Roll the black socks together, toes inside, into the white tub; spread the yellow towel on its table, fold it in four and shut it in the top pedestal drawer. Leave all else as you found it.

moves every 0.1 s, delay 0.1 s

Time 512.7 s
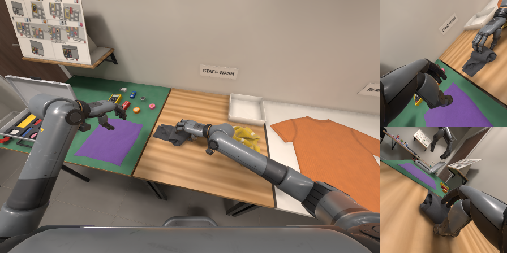C552 R493648354458588523423452542058t516511623i527585625m506586625r484584621e592605270 L425613347504599509452510413044t516483623i526423625m506423624r485423621e397604243 E500553

R496504502t502522497i499486499m500492499r500496500
R497501501t502529492i499481497m500488498r501494500
R498500501t502525492i499483497m500487498r501492500
R498501501t501516495i499487497m500489498r501491500
R497501501t501505500i499492499m500493500r501491500
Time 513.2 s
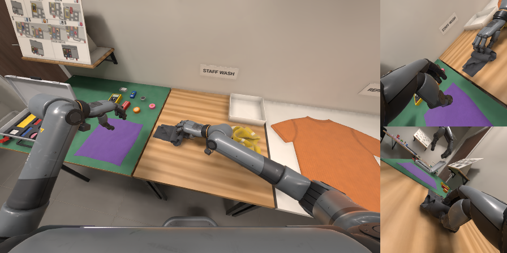C552 R491650354458588523423452542009t518542618i525566623m506570623r485573621e591605270 L425613347505600509452510413044t516483623i526423625m506423624r485423621e397604243 E500553

R497501501t500500501i500494499r501493500
R497501501m500496500r501494500
R498501501t500500501i500495499m500496500r500495500
R498501502t500502500
R498501502t501511497i499491498m500495499r500497500
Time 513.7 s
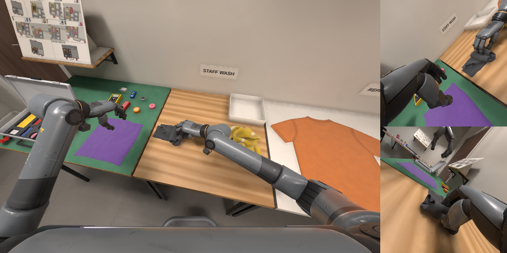C552 R490650355458588523423452542010t517538621i525564623m506565623r486563621e589606271 L425613347505600509452510413044t516483623i526423625m506423624r485423621e397604243 E500553

R497501501t502516494i499488497m500494499
R497502501t503521491i499485495m500492498r500498500
R498502501t503522490i499483494m500491497r500497499
R498501501
R497501501t503523489i499482494m500491497r500497500
